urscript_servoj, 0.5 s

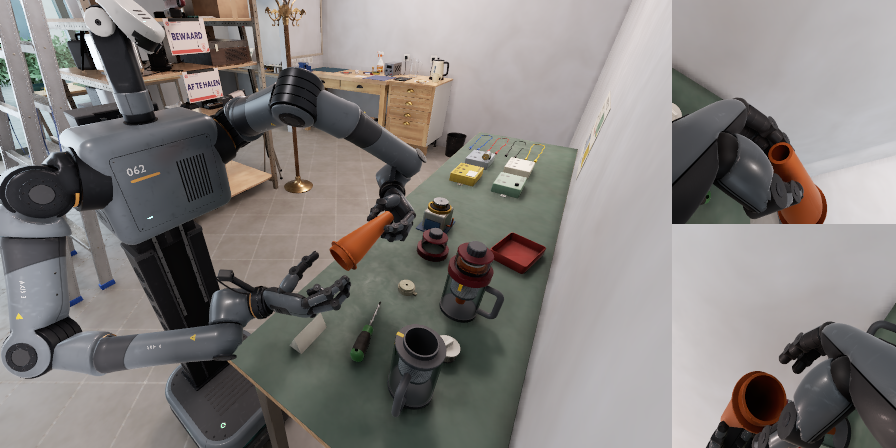R joints 14 28 -40 102 -128 -11 -97, 515 86 263, 18 92 35, 98 -17 -7, 79, tips 17 -1 124, 28 95 125, 6 95 125, -13 40 66. L joints 117 15 146 95 -56 -112 -28, 547 226 317, -6 -100 3, -95 7 30, 26, tips 17 -25 123, 25 -67 125, 6 -68 125, -14 -42 57. Torso joints 727. Camera 821 -255 686, -53 64 -56, 77 64 0
servoj([0.2388, 0.4872, -0.6936, 1.7861, -2.2362, -0.1880, -1.6843]) # right
rq_move(44) # right
set_thumb([0.017, -0.001, 0.124]) # right
set_index([0.028, 0.095, 0.125]) # right
set_middle([0.006, 0.095, 0.125]) # right
set_ring([-0.013, 0.040, 0.066]) # right
servoj([2.0420, 0.2601, 2.5502, 1.6571, -0.9838, -1.9588, -0.4955]) # left
rq_move(185) # left
set_thumb([0.017, -0.025, 0.123]) # left
set_index([0.025, -0.067, 0.125]) # left
set_middle([0.006, -0.068, 0.125]) # left
set_ring([-0.014, -0.042, 0.057]) # left
set_torso([0.727])

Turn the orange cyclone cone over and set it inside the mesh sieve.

servoj([0.2392, 0.3532, -0.6545, 1.7495, -2.2459, -0.1146, -1.7677]) # right
rq_move(88) # right
set_thumb([0.017, 0.008, 0.124]) # right
set_index([0.028, 0.087, 0.125]) # right
set_middle([0.006, 0.085, 0.125]) # right
set_ring([-0.013, 0.041, 0.066]) # right
servoj([2.0403, 0.2629, 2.5515, 1.6547, -0.9850, -1.9605, -0.4888]) # left
rq_move(223) # left
set_thumb([0.020, -0.052, 0.114]) # left
set_index([0.024, -0.053, 0.121]) # left
set_middle([0.006, -0.054, 0.119]) # left
set_ring([-0.013, -0.042, 0.057]) # left
